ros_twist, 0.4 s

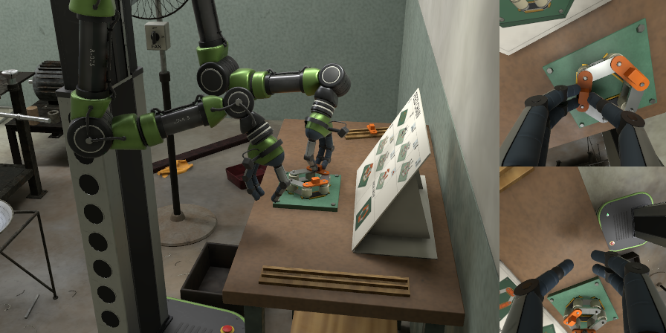R 386 -108 97, 0 0 -100, -99 17 0, 26, tips 0 -22 145, 12 21 146, -12 21 146. L 449 142 69, 0 0 -100, -33 -94 0, 9, tips 0 14 145, 12 -11 146, -12 -11 147. Base. Camera 825 -1350 820, -32 84 -44, 94 35 -3

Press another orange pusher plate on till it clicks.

right_twist: {linear: {x: -0.001, y: 0.000, z: 0.000}, angular: {x: 0.00, y: 0.00, z: 0.00}}
right_gripper: {position: 0.026}
right_thumb: {thumb_x: 0.000, thumb_y: 0.000, thumb_z: 0.000}
right_index: {index_x: 0.000, index_y: 0.000, index_z: 0.000}
right_middle: {middle_x: 0.000, middle_y: 0.000, middle_z: 0.000}
left_twist: {linear: {x: -0.001, y: 0.000, z: -0.024}, angular: {x: 0.00, y: 0.00, z: 0.00}}
left_gripper: {position: 0.000}
left_thumb: {thumb_x: 0.000, thumb_y: -0.009, thumb_z: -0.006}
left_index: {index_x: 0.000, index_y: 0.006, index_z: -0.004}
left_middle: {middle_x: 0.000, middle_y: 0.009, middle_z: -0.007}
cmd_vel: {linear: {x: 0.000, y: 0.000}, angular: {z: 0.000}}
